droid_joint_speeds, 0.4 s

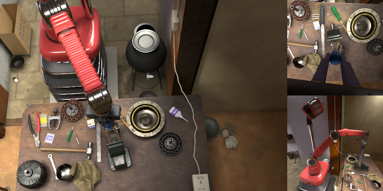R joints -24 38 59 0 83 -150, 638 273 782, 1 0 -100, 12 99 0, 30. Camera 1073 425 2101, -39 0 -92, 6 100 -2

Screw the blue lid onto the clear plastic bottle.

[0.00, 0.00, 0.05, 0.00, -0.06, 0.00, 1.00]
